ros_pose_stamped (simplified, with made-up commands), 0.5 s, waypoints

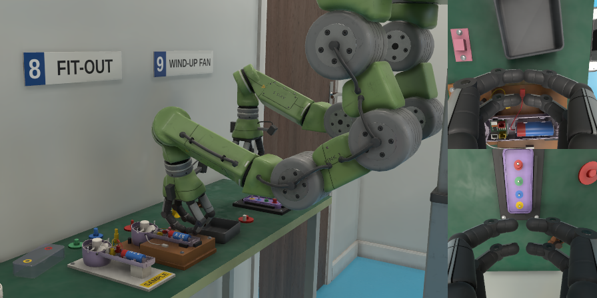R 501 -233 902, 0 0 -100, 0 100 0, 9, tips 18 -12 130, 18 13 130, -18 12 130, -18 -12 131. L 445 127 838, -2 -27 -96, -100 8 0, 0, tips 18 8 130, 18 -6 130, -18 -9 131, -18 9 131. Base. Camera -231 1123 1255, 50 -84 -19, -86 -51 2
right_pose: {position: {x: 0.5006, y: -0.2332, z: 0.9018}, orientation: {x: 0.001, y: -1.000, z: 0.002, w: 0.000}}
right_gripper: {position: 0.0088}
right_thumb: {thumb_x: 0.0184, thumb_y: -0.0122, thumb_z: 0.1304}
right_index: {index_x: 0.0184, index_y: 0.0126, index_z: 0.1303}
right_middle: {middle_x: -0.0184, middle_y: 0.0121, middle_z: 0.1303}
right_ring: {ring_x: -0.0184, ring_y: -0.0123, ring_z: 0.1308}
left_pose: {position: {x: 0.4446, y: 0.1268, z: 0.8384}, orientation: {x: 0.673, y: -0.727, z: 0.095, w: 0.101}}
left_gripper: {position: 0.0000}
left_thumb: {thumb_x: 0.0184, thumb_y: 0.0076, thumb_z: 0.1301}
left_index: {index_x: 0.0184, index_y: -0.0057, index_z: 0.1298}
left_middle: {middle_x: -0.0184, middle_y: -0.0086, middle_z: 0.1305}
left_ring: {ring_x: -0.0184, ring_y: 0.0094, ring_z: 0.1308}
base: {forward: 0.0000, left: 0.0000, turn_left: 0.000}

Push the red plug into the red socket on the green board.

right_pose: {position: {x: 0.5006, y: -0.2334, z: 0.9017}, orientation: {x: 0.001, y: -1.000, z: 0.002, w: 0.000}}
right_gripper: {position: 0.0092}
right_thumb: {thumb_x: 0.0184, thumb_y: -0.0122, thumb_z: 0.1307}
right_index: {index_x: 0.0184, index_y: 0.0127, index_z: 0.1302}
right_middle: {middle_x: -0.0184, middle_y: 0.0123, middle_z: 0.1305}
right_ring: {ring_x: -0.0184, ring_y: -0.0122, ring_z: 0.1301}
left_pose: {position: {x: 0.4446, y: 0.1277, z: 0.8368}, orientation: {x: 0.672, y: -0.727, z: 0.095, w: 0.102}}
left_gripper: {position: 0.0046}
left_thumb: {thumb_x: 0.0184, thumb_y: 0.0117, thumb_z: 0.1310}
left_index: {index_x: 0.0184, index_y: -0.0117, index_z: 0.1308}
left_middle: {middle_x: -0.0184, middle_y: -0.0117, middle_z: 0.1305}
left_ring: {ring_x: -0.0184, ring_y: 0.0113, ring_z: 0.1307}
base: {forward: 0.0001, left: 0.0001, turn_left: 0.000}
